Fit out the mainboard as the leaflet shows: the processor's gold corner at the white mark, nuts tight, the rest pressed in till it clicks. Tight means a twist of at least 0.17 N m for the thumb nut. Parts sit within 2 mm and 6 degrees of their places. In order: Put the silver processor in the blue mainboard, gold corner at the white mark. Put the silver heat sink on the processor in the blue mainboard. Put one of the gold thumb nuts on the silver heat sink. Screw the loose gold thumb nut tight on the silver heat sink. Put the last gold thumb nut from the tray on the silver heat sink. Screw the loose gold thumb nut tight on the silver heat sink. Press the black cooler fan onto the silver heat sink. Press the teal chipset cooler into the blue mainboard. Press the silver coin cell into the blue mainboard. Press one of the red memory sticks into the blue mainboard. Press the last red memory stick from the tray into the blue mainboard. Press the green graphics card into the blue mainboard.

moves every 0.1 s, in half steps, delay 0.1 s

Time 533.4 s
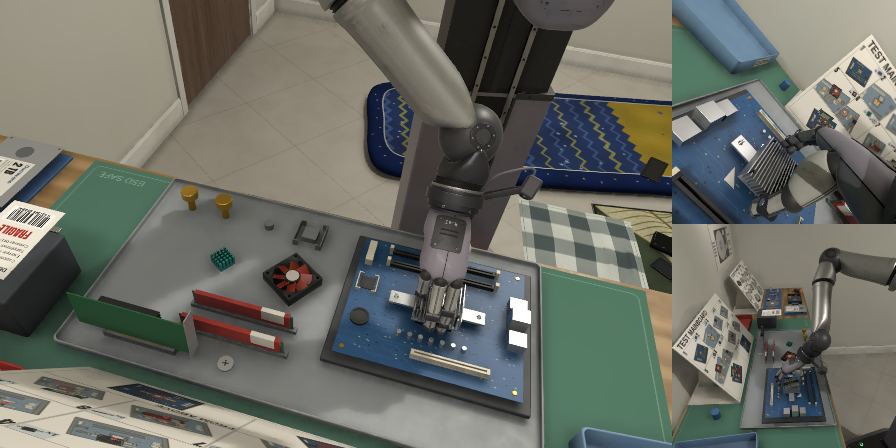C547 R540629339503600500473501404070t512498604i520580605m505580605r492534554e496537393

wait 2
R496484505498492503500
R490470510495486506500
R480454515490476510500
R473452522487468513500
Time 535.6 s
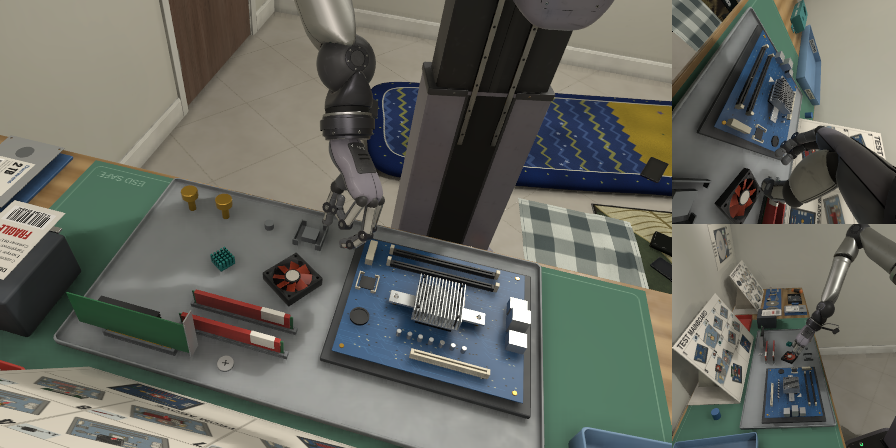C547 R507620359462590479564510424029t513519604i520560605m505561605r492534555e484519424

R408504552534466499500
R402504553536468490500
R400508556532472479500e497506500
R400510556529476470500e492522488
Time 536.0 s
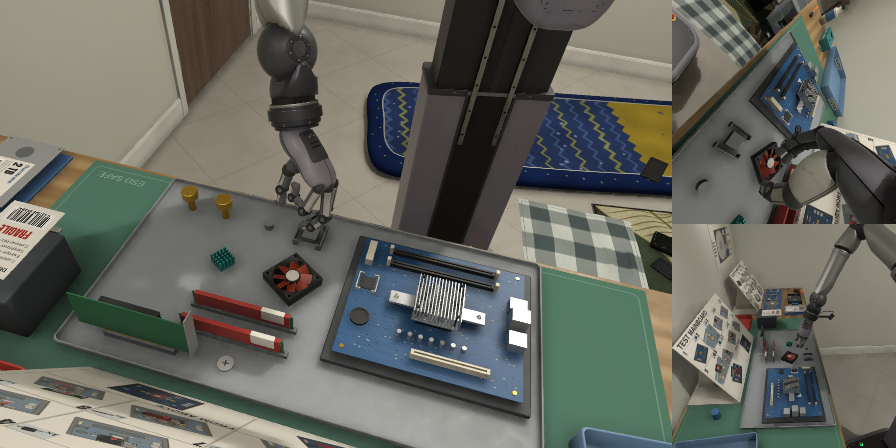C547 R492621368464592488578523442035t513516604i520563605m505563605r491534556e488512424

R402512553521480463500e486538482
R409510548517484460500e478556485
R421512542510490462500
R436514536506494467500
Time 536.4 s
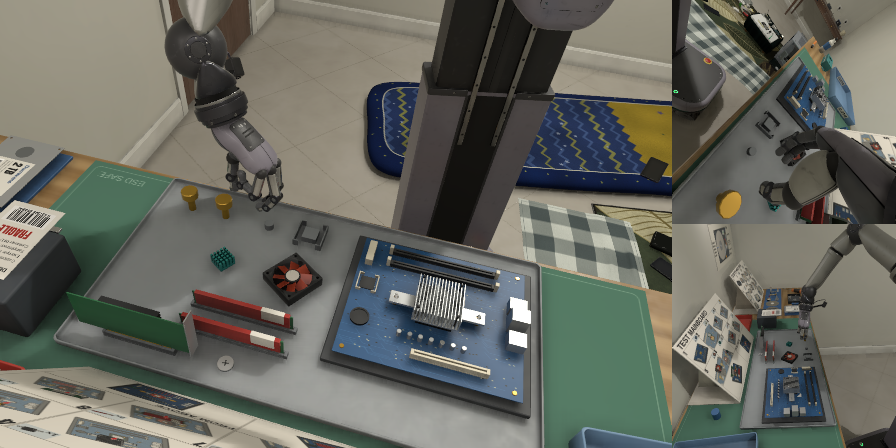C547 R476623377482598497588515455035t513516604i520563605m505563605r491534556e486517422

R456518526504498475500
R472522519502500484500
R488516508
hold
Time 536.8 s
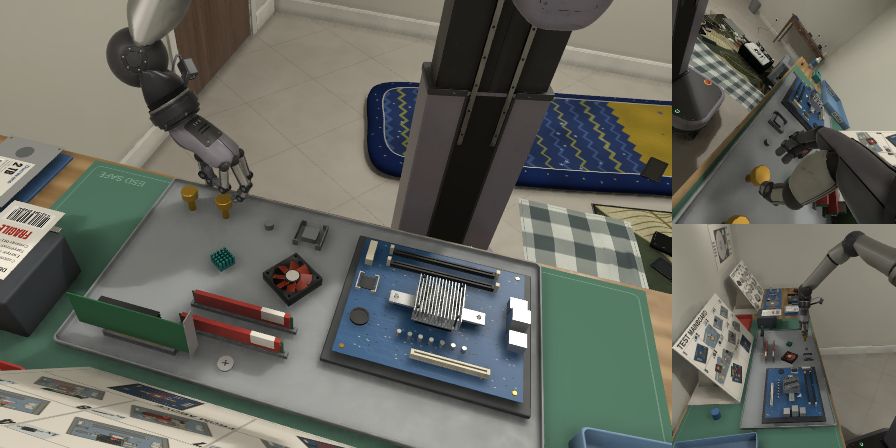C547 R467626382499600500591501458035t513516604i520563605m505563605r491534556e481528424

R502502501500500500500
hold
hold
hold
R502506501
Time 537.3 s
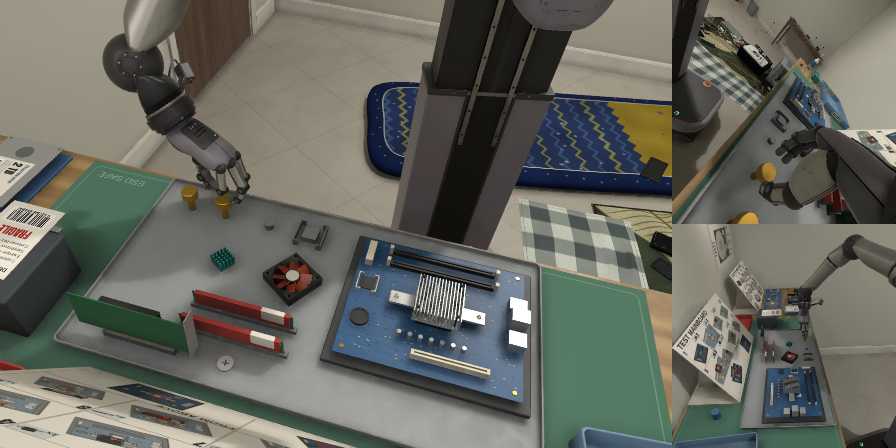C547 R466628382500600500591500458035t513516604i520563605m505563605r491534556e481530424

R502514501
R503520500
R501522498
R501520498
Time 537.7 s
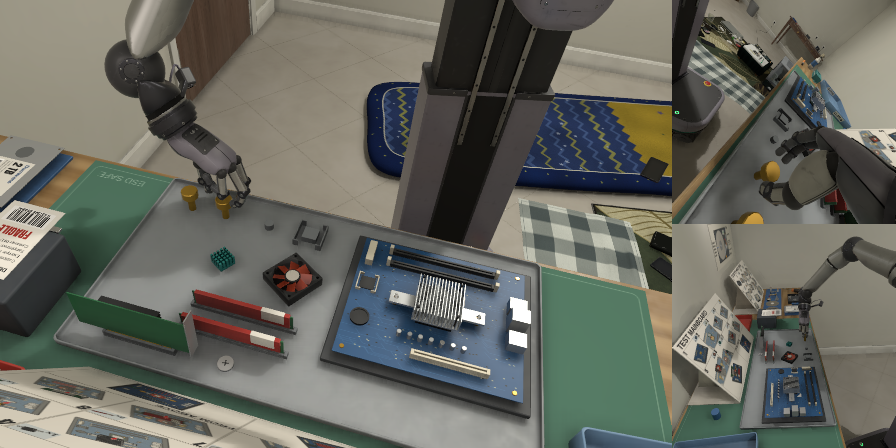C547 R466630382500600500591500458035t513516604i520563605m505563605r491534556e480532424

R502518501
hold
hold
hold
